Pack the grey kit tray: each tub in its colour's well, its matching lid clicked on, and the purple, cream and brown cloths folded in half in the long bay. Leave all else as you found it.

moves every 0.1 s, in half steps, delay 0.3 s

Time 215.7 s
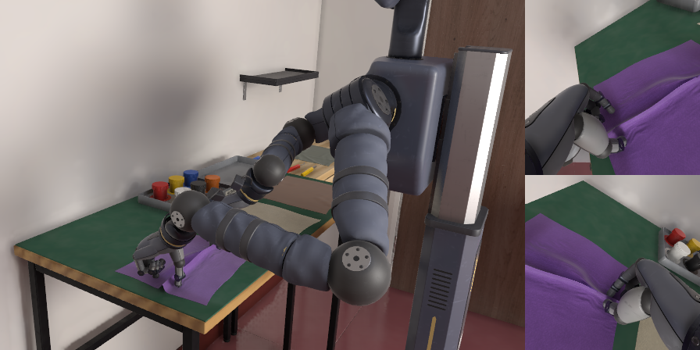C518 R477634521490598482414501550000t515537623i516557624m507543572r490541564l479539558e527583595 L455634479510598517587500450028t515483624i515424625m506456574r490460566l479461560e537592415

hold
Rt500503499i500497499 Lt500495500i500505500
Rt501512496i502488496m500500498r500500498l500501499
Rt502521491i504480491m500500497r500500497l501500497
Rt502523490i504480490m500500497l501501497 Lt500494500i500506500
Ri504480490m500500497r500500497
Rm500500497r500500497l500501498 Li500507500
Rt502523490i504479490m500500497l500500498 Lt500494499i500508499
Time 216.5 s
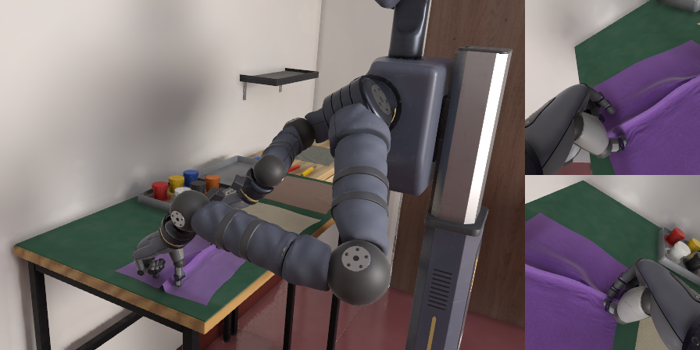C518 R477634521491598482414501550000t516539623i517553623m507543570r490541563l479539557e527583595 L454633479510598517586500450027t515483625i515425626m506456574r490460566l479461560e537592415

Rm500500497r500501497l500500498 Li500509499
Rt502524489m500500497l500501498 Lt500495500i500509499
Ri504478489
Rm500501498r499501498l500501499 Lt500497500i501504499
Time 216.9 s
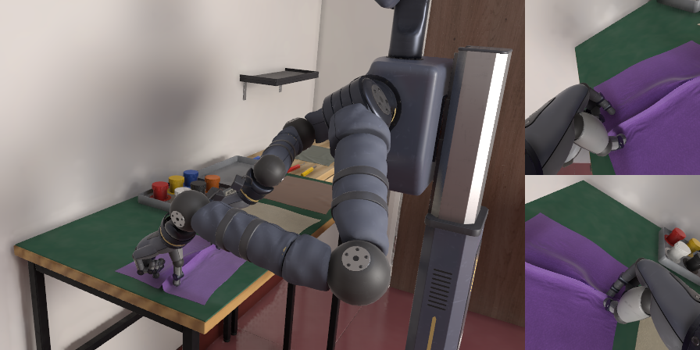C518 R477634521491598482414501550000t516539623i517554624m507544567r490540559l479540554e527583595 L454633479510598517586500450022t515478625i515426626m506456574r490460566l479461560e537592416

Rt503524489l500501499 Lt500496500
Rr500501499 Lt500495500
Li500501500
Rr500501500 Lt499496500
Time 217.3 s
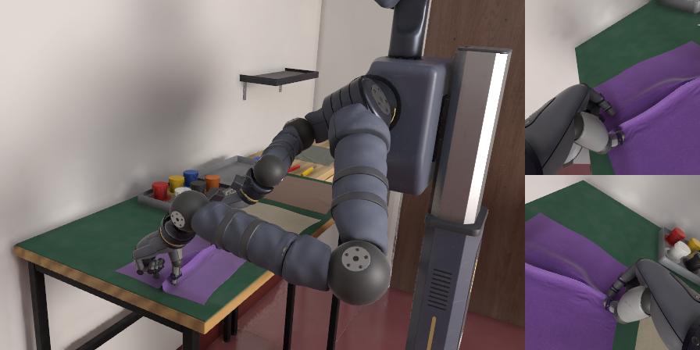C518 R477634521491598482414501550000t516539623i517553624m507544563r490542556l478541551e527583595 L454633479510598517586500450016t515474624i515429626m506456574r490460566l479461560e537592416

Lt499495500
hold
Lt500493498i500507499
Lt501482494i502518495m500500497r500500498l500499498
Lt502472489i504526491r500500497l501500497
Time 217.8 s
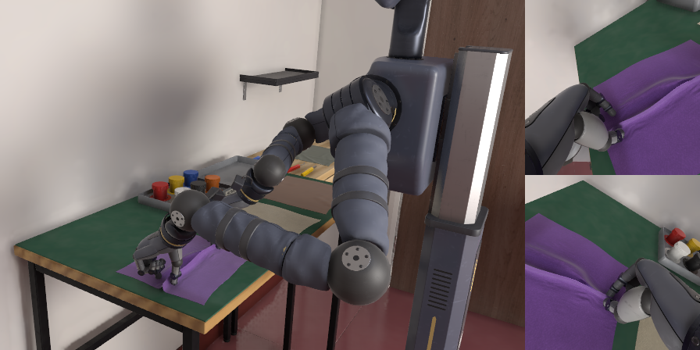C518 R477634521491598482414501550000t516539623i517553624m507545563r490543556l478542551e527583595 L455633479511598517587499450012t515470625i515430626m506456574r490460566l479461560e537592415

Lt502473489i503521491m500500497l501500497
Lt502483493i502513495m500500497r500500497l501500497
Lt502480491i503515493m500500497r500500497
Lt502479491i503516493m500500497l500500498
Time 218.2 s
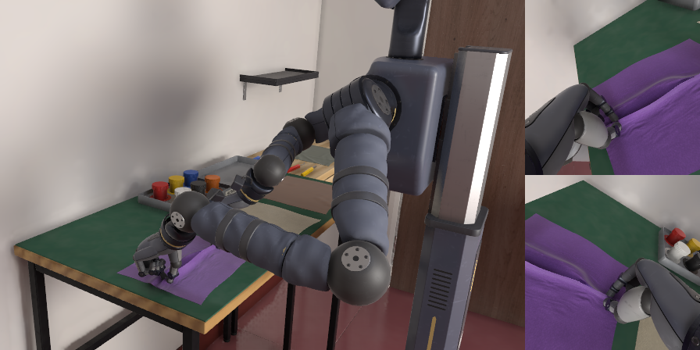C518 R477634521491598482414501550000t516539623i517553624m507545563r490543556l478542551e527583595 L455634479511598517587499450000t516460622i517445622m506456571r490460563l479461557e537592415

Li503517493m500500497r499500497l500500498
Rt502520492i503483492m500500501 Lt501484493i502513495m500500499r499500498
Rt500498500i500503500m500500502r500499504l500500502 Lt500503500i500497501m500500502r500500502l500500502
Rt499473502i498528502m499499507r500497508l501497505 Lt499524503i498478503m500501505r500499505l500500505
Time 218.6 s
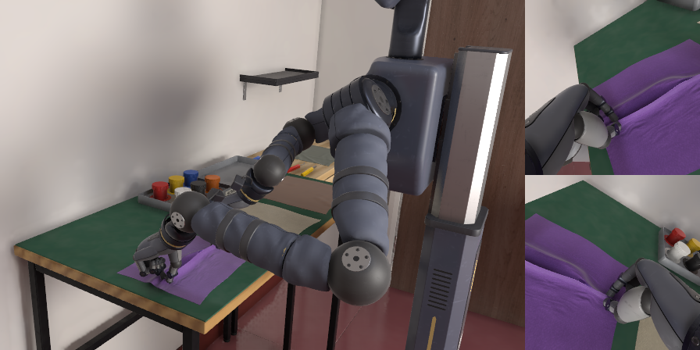C518 R477634521491598482414501550000t516539623i517553624m507545563r490543556l478542551e527583595 L455634479511598517587499450000t516459622i517444622m507456568r491460560l479461554e537592415

Rt500464501i498536501r500498505l501497507 Lt499532502i499471502m500499504
Rt500462500i499538500m500500503 Lt499534501i499469501m500499503r500500504l500500504
Rt500472497i500530497m500500505r500500502l500500504 Lt499527499i499476499m500500503r500500502l500500502
Rt499493499i500522497l500500502 Lt499520498i499483499r500500502
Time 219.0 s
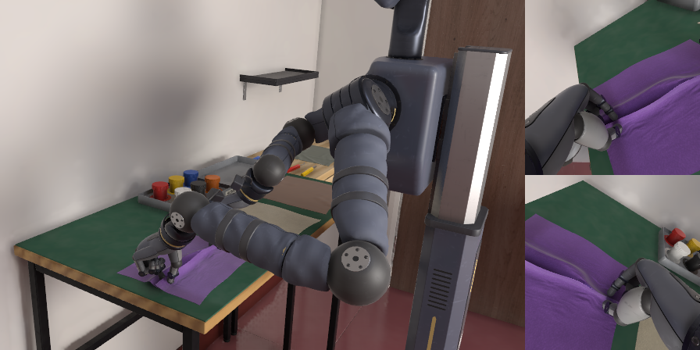C518 R477634521490598482414501550011t516528624i516565625m506544568r490540562l479540555e527583595 L454634479510598517587499450007t516468623i516435624m507457570r490460563l479461557e537592416

Rt500503501r500500502 Lt501513498i499486499r500500501
Rt500505502i500494502r500500502 Lt500497500i499488499
Rt500513502i500478503m500500499r500501500l500500499 Lt500490502
Rt500523501i501469502m500500497r500500497l501500497 Lt499490502i499495500
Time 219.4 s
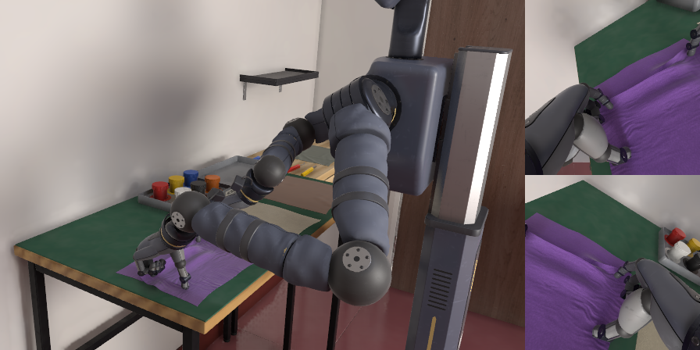C518 R477634521491598482414501550061t515496623i515602623m506543574r490540564l479539560e527583595 L455634479510598517586500450052t515502623i516413625m507456574r490459566l478461560e537592416

Rt501531498i502465498 Lt500494501i500502501
Rt501523497i502474497m500500497r500500497l501501497 Lt500484501i501518501m500500498r500500498l500500498
Rt500519496i501483496m500500497r500500497l501501497 Lt501473498i502530498m500500497r500500497l501500497
Rt499510498i500494499m500500497 Lt501469497i502533496m500500497r500500497
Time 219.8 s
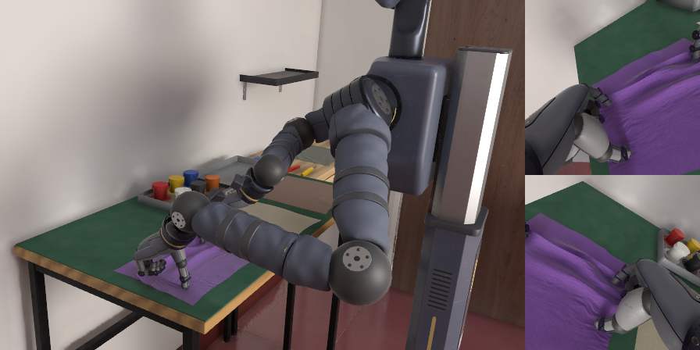C518 R477634521490598482414501550036t516511625i516581626m506544572r490541563l479539558e527583595 L455634479511598517586499450051t516498624i515407625m507456574r490460566l478461560e537592416

Rt499504499i499498500m500500497r500500497l500500498 Lt501474495i502525495m500500497r500500497l501499497
Rt499500500i499501501m500500497l500500498 Lt500480496m500500497r500500497
Rt499499501m500500497r500501498 Lt499491498i500503500m500500497r500500497l500500498
Rt499498501i499502501m500501498l500501499 Lt498500501i499498502m500500497r500500497l500500498
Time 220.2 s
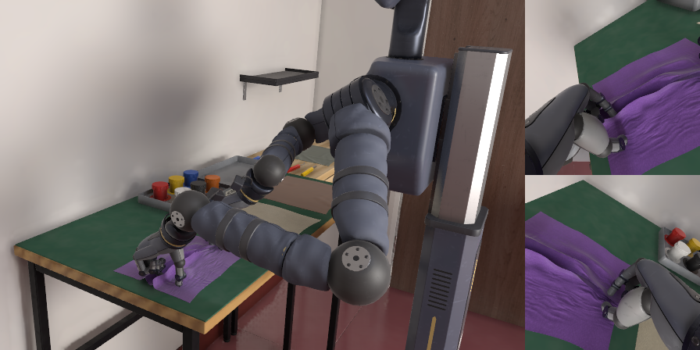C518 R477634521491598482414501550003t516532622i517558623m506544568r490540560l479540554e527583595 L455634479511598516587499450009t517472623i517441622m507456570r490460563l479460556e537592415

Rt499498501i499502501m500501500r499501500l500501500 Lt498503502i499497502m500500497l500500498
Rt499497501i499502501m500500502r499501501l500500501 Lt498504502i499496502m500500497r500499498l500499498
Rm500500503r500500503l500500502 Lm500499498
Ri500502501m500500504l500499503 Li499497502m500500501r499499500l500499500
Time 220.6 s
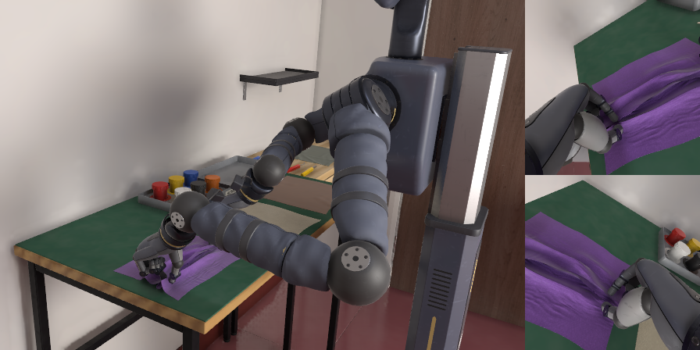C518 R477634521491598482414501550005t516532623i516559623m506544565r490541558l479540552e527583595 L455634479511598517587499450001t517466622i517443622m507456567r490460559l479460554e537592416

Rt499497501r500499503 Lt498504501i499498501m500500503r499499502l500500502
Ri499503501m500500503l501499502 Lm500501504r500500503l500501503
Rt499497501r500500502l501500502 Lt499503501m500500503r500500503
Rm500500502r500500502 Li499497501m499500503r500501503l501501502
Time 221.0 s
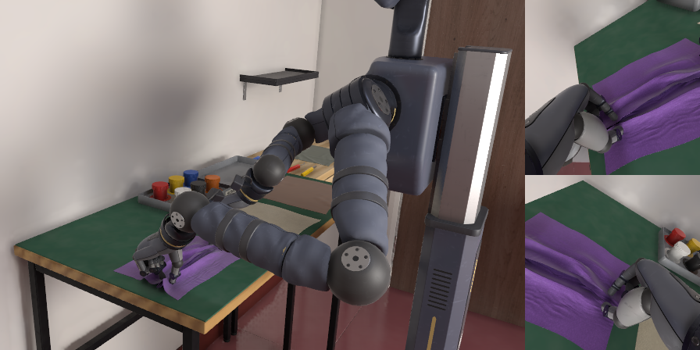C518 R477634521491598482414501550005t516531623i516559624m506544568r490541561l478540555e527583595 L455634479511598517587499450004t517467623i516441624m507456565r490459558l478459553e537592416

R500498500l500500501 L499500498m499500503l501501502
R500490500m500500502 L501492497r500500502
R503478497i500501501r500500501 L504482498m500500502l500500501
R510470494i500503501m500500502r500500502l500500502e497496499 L506472498t499502501i499496501m500500503r500501503l500501502
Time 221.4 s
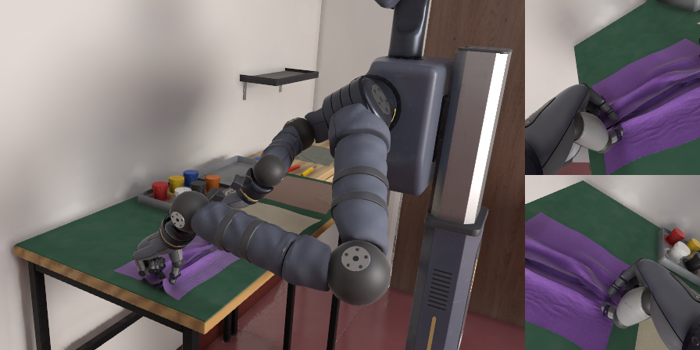C518 R477634521491598482414501550006t516531623i516560624m506544571r490541563l479540557e527583595 L455634479511598517587499450004t516468623i516441624m506456570r490459562l479460556e537592416

R518468490t500491500i500508500 L511468495t499510501i500492501r500500502l500500502
R521472489t500483500i500514500 L514470492t500518500i500486500m500500502r500500502
R519476488t500477500i500521500m500500501 L512476493t500518500i500481500l500500501
R514482492t500485500 L510482494t500512500
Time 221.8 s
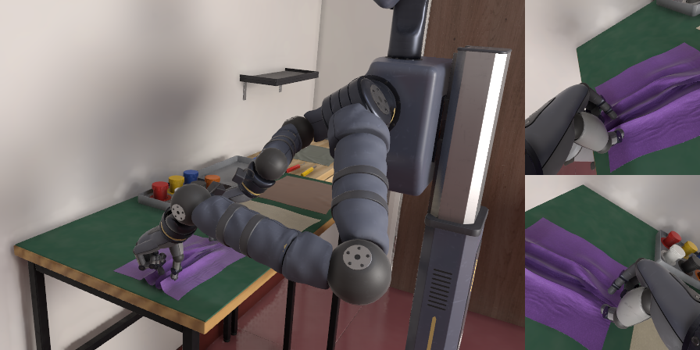C518 R478629521491598482414501550011t515528624i516564626m507544573r490541565l478539559e526582595 L455630478511598517587499450010t515471624i515436625m506457573r490460565l479461558e537591415

R509490496t500491500i500513500 L507490497i500492500
hold
hold
hold
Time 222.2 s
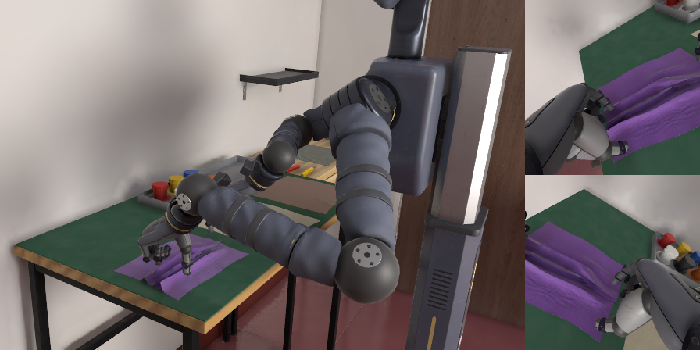C518 R482624519491598482414501550045t515505624i515587626m507544574r490541566l478539560e526580593 L458625477511598517587499450040t515491625i515416626m506457574r490460566l478461560e540590414

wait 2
R496500502t500505500i500496500 L496500502t500495500i500504500
R493500503 L493500503
R490500506t500505500i500496500 L490500506t500495500i500504500
R486500508t500504500i500496500 L487500510t500496500i500504500
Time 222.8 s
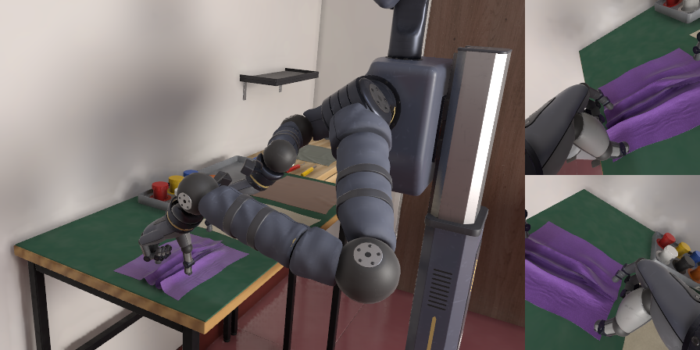C518 R482624518491598482414501550048t515503624i515590626m507544574r490541566l478539560e526580593 L458625477511598517587499450040t515491625i515415626m506457574r490460566l478461560e540590414

R482500510t500504500i500496500 L481500512i500505500
R481500512t500504500i500496500 L479500511t500497500i500505500
R478500514t500504500i500496500 L476500515t500496500i500505500
R472500516i500496500 L473500518t500496500i500506500
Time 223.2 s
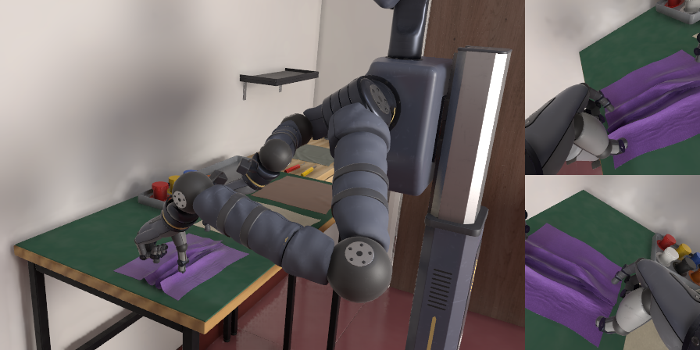C518 R479624520491598482414501550039t515510624i515584626m507544574r490541566l478539560e525580594 L455625479511598517587499450031t515485625i515421626m506457574r490460566l478461560e537590414

R470502517t500503500i500495500 L468500518t500496500i500506500
R472502516t500503500i500495500e503500507 L468500518t500495500i500506500
R472500516t500504500i500495500e503502507 L470500517t500495500i500506500
R474500515t500504500i500494500 L472500516t500495500i500506500
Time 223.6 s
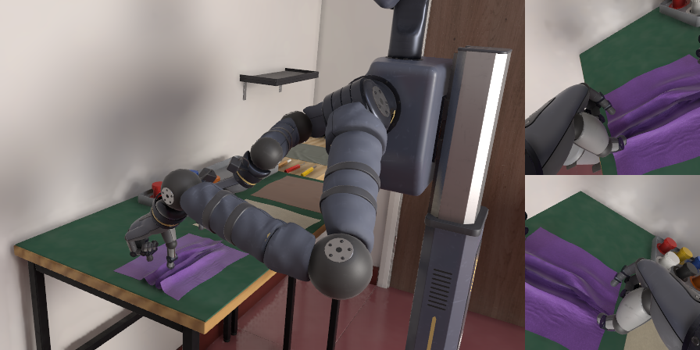C518 R474625523491598482414501550032t515514624i515579626m507544574r490541566l478539560e525578596 L450625482511598517586499450024t515481625i515428626m506457574r490460566l478461560e530589414

R474502515t500504500i500494500 L473502518t500495500i500506500
R472504516t500504500i500494500 L470502517t500495500i500506500
R474508515t500504500i500494500 L472508516t500494500i500507500
R478514514t500504500i500494500 L474514515t500494500i501507500
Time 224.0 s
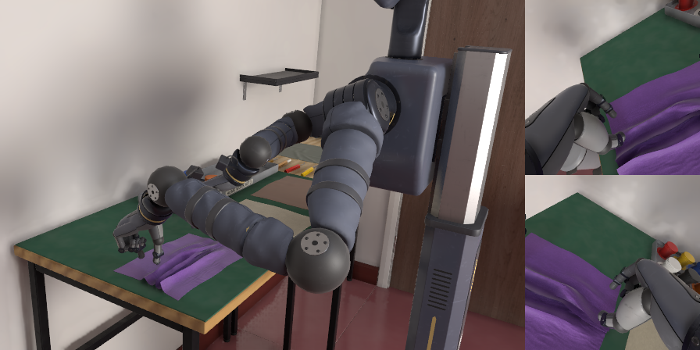C518 R468625526491598482414501550025t515518624i516572626m507544574r490541566l478539560e525578597 L443625486511598517586499450014t515475625i516435626m506457574r490460566l478461560e522588416

R482518510t500504500i500494500 L481518512t500494500i501507500
R488520507t500505500i500494500 L489520509t500494499i501507499
R493518505t499505500i500493500 L492518508t500494500
R495516504t499505500i500493500 L495516504t500495500
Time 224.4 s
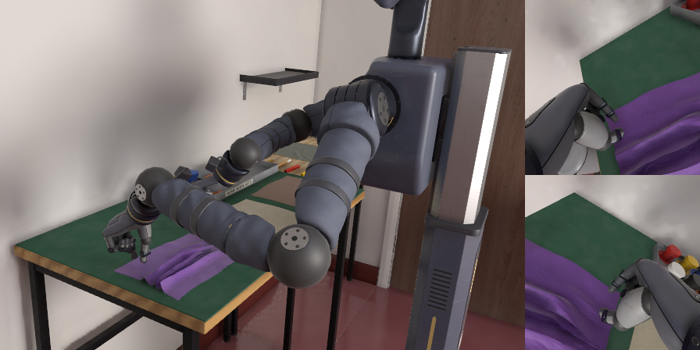C518 R462627529491598482414501550016t515523624i516565626m507544574r490541566l478539560e525577598 L437627489511598517587499450003t515468625i516443626m506457574r490460566l478461560e515588418

R496512502t500505500i501493500 L496512502t500496500
R498508501t500505500i501493499 L498510501t500494500
R500504500t500505500 L498504501t500495498i500504499r500500499
Rt500505500 Lt501490496i502510496m500500497r500500497l501499498
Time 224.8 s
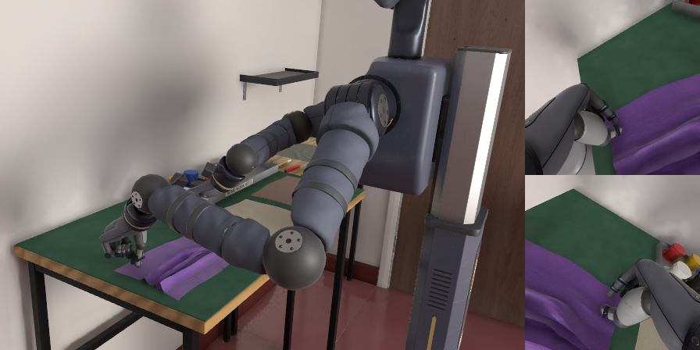C518 R460631530491598482414501550005t515530625i516556626m507544574r490541566l478539560e526579597 L435632490511598517587499450000t515462625i517449625m506457574r490460566l478461560e514590420

Rt500505500 Lt500496498i501506498
Rt500505500 Lm500500497r500500497l501500497
Rt500506500 Lm500500497r500500497l500500498
R499504503t500506500 L500504500r500499498l500500498
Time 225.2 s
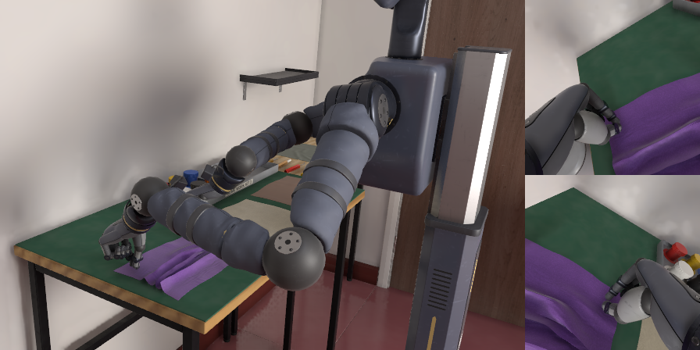C518 R460632530491598482414501550000t515535625i517551625m507544574r490541566l478539560e526579597 L435632490511598517587499450000t515460624i517449625m506457572r490460564l479461558e513590421

R499508503t500504498i500497499 L498506501m500500498l500499499
R498508501t500505498i501494498m500500498r500500498l501500498 L499508503r500499499l500499499
R498508501m500500497r500500497 L499508503i501504499
Rm500500497r500500497l500500497 Lt501496499
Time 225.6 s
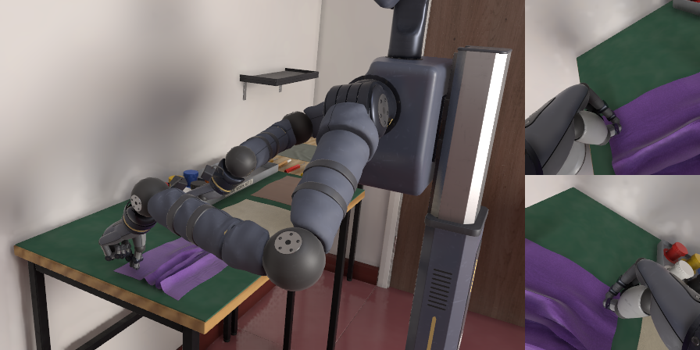C518 R460633530491598482414501550000t515540625i516552626m507544574r490541566l478539560e526579597 L435633490511598517587499450000t515460624i517449625m506457569r490459561l479460556e514590421

Rm500500497r500500497 Lt501491497i502509497
Rt501510497i502490497m500500497l500501498 Lt502486495i503515494m500499498r500500498l500500499
Rt502515494i503485494m500500497r500501497l501501498 Lt502485495m500500497r500499497l500499498
R498500501m500500497l501501498 Lm500500497
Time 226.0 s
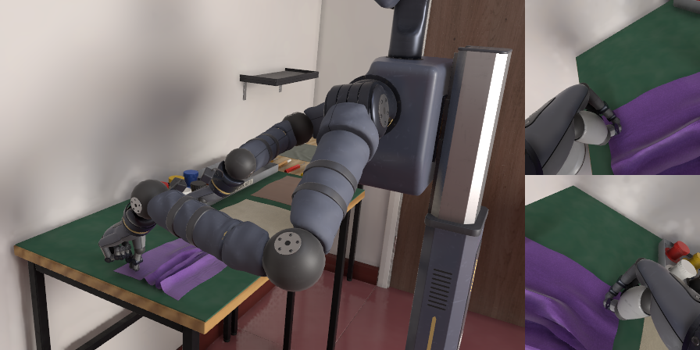C518 R460634530491598482414501550000t515540624i517551625m507544571r490541563l479539557e526580597 L435634490511598517587499450000t515460624i517449626m506457568r490458560l479460555e513591421

R494500502i500486494m500500497r500501497l500501498 L496502502i494509496m500500497r500499498l500499498
R491500504m500500497l500500498 L493500503i495506497m500499498r499499498l500500498
R488500507m500500497r500501497l500500498 L488500507t504490497i497510495
R485500511l500501498 L484500509i501511495m500499499
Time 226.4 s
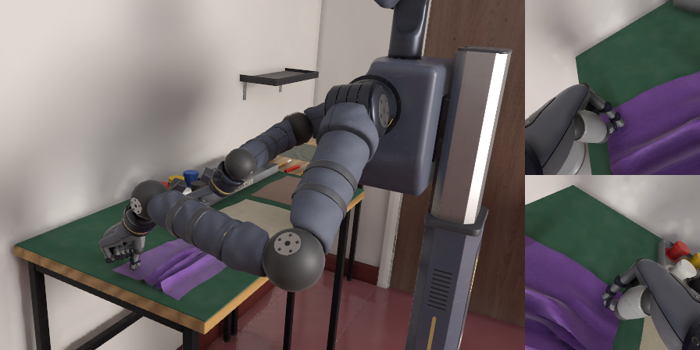C518 R460634531491598482414501550000t515541624i523548625m507544567r490541559l479541554e526580597 L435634491511598517587499450000t513453622i524456623m506456565r490458558l478459553e513591421

R479500513m500501498 L481500512
R476500515r499501499 L479500513
R475500513 L478502514
R474500515e499500498 L478502514t508488496
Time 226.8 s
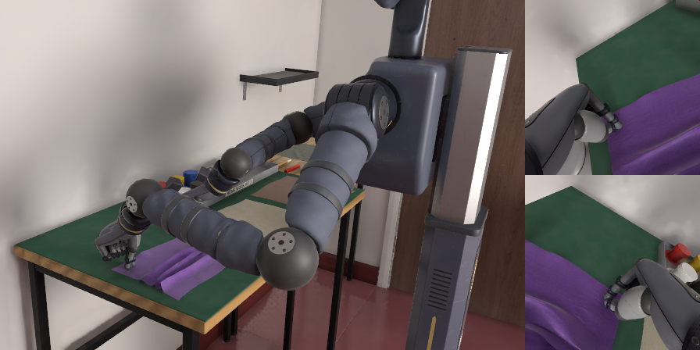C518 R457634532491598482414501550000t514541624i519550625m507544564r490542556l478542551e526579597 L432634492511598517587499450000t509454623i519458623m506455563r489457556l478459551e511591423

R474500515e502502499 L478502514
R476500515 L476502515
R476500515 L476502515
R474500515 L478502514
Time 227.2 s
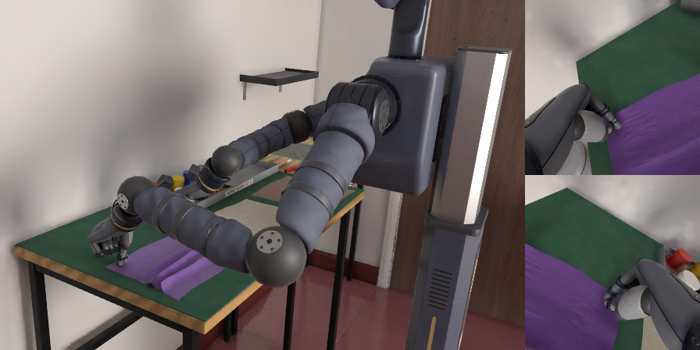C518 R451634536491598482414501550000t514541624i519550625m507545563r490543556l478542551e525578597 L427634495511598517587499450000t508454623i519458623m506455563r489457556l478459551e507592426

R473500513 L478502514
R473500513 L478502514
R478500514 L479502511
R483500511 L484502509
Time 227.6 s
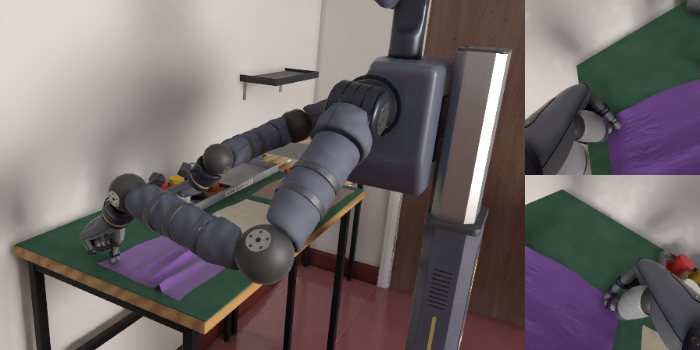C518 R445634539491598482414501550000t514541624i519550625m507545563r490543556l478542551e524577596 L422634498511598517587499450000t508454623i519458623m506455563r489457556l478459551e502594431

R486500508 L488502507
R490500506 L492502506
L494502502
hold
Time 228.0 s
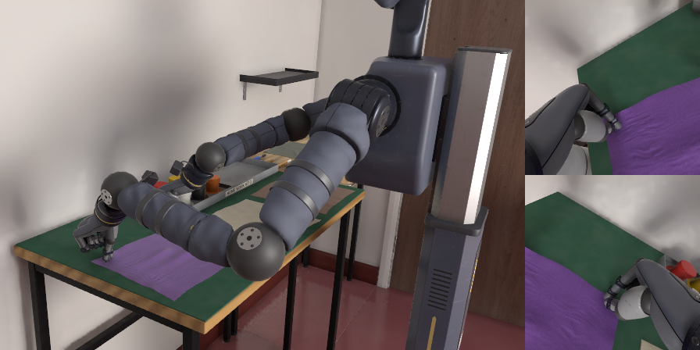C518 R441634541491598482414501550000t514541624i519550625m507545563r490543556l478542551e524576595 L418634500511598517587499450000t508454623i519458623m506455563r489457556l478459551e499595435

hold
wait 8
R498494501t502512496i500487495 L500496500t508490497i501507497
R500486500t502503498i499496498m500499504r500499502l500500501 L500488500t507500500i499496501m500501504r500502502l501500501
R504478498t501490500i498515501m500498507r500498507l501498505 L502478499t507515502i497480504m500500506r500501504l501501503
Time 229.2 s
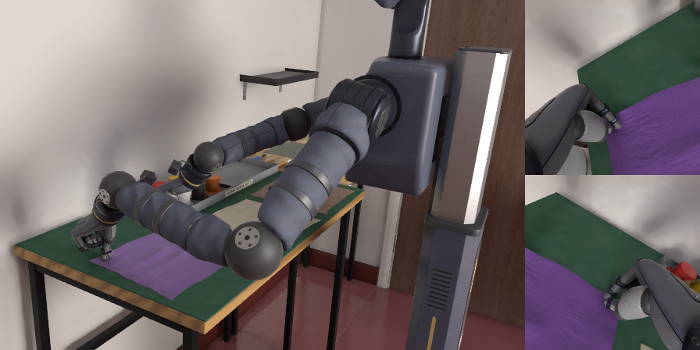C518 R441634542491598482414501550000t514541624i519550625m507545563r490543556l478542551e524576595 L418634501511598517587499450000t508454623i519458623m506455563r489457556l478459551e498595435

R512474493t501484500i497522501m500500507r500498506 L507474495t507521502i497475504m500502508r500502505l501502507
R524478485500502500500t501486501i498517500m500500506l500499503 L521478487500502500500t507520502i497476503m500501508l500501504
R536488476m500500502r500500502l500500502 L531488481500504500500i498485499r500500502
R542496471500502500500m500500502r500500502 L535494475500504500500t501504500i500495499r500500502l500500502
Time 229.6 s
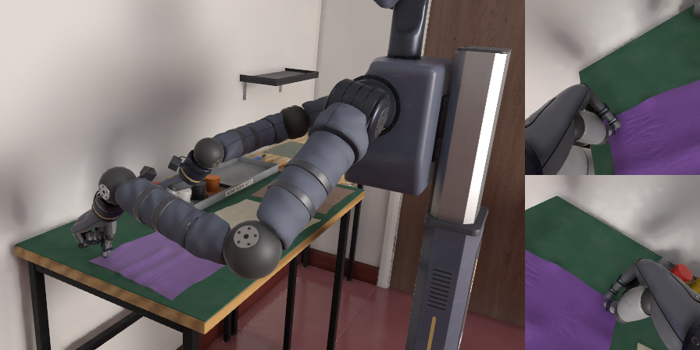C518 R442630541491598482414501550005t515533624i516562626m507544569r490541561l479540555e523574596 L418630500511598517587499450000t512465624i516444627m506456569r490459560l479460555e498593434

R544500471500504500500m500500502r500500502l500500502 L537498474i500498499
R543500473r500500502e505514496 L537498474500504500500r500500502
R543498473499504498500e504514494 L537498476r500500502l501500501
R541498474r500500501e503512492 L537498476500504500500
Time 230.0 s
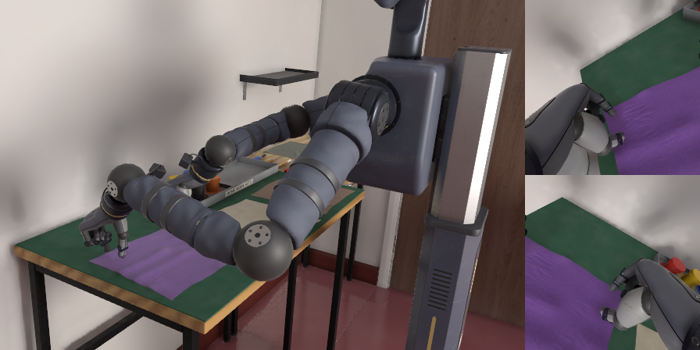C518 R449628536490598482415501552016t515525624i515569625m507544572r490541564l478540557e524574597 L424628496511598516585499448017t515476624i515431626m506457574r490459563l478460558e502591429

R540500472500502500500l501499501 L536500476r500500502
R537500476500502500500 L532500478499502498500
R531500481500502500500 L527500482499502498500
R522500486502502499500 L519500488
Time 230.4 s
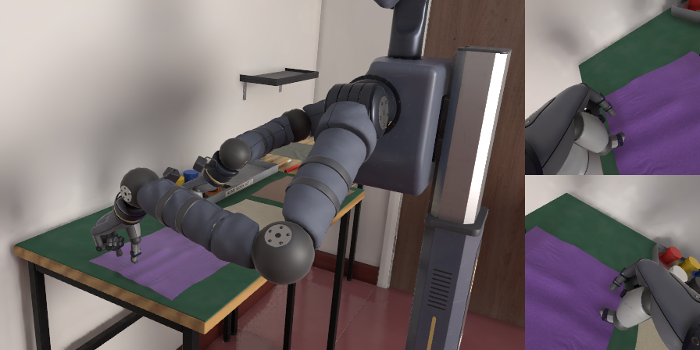C518 R458628530490598482416501554017t515524624i515569625m507544574r490541565l478540558e524577596 L432628490511598516584500446017t515476624i515431625m506457574r490459565l479461559e509588421

R515500489 L514500492500502500500
R508500494
hold
L500500500
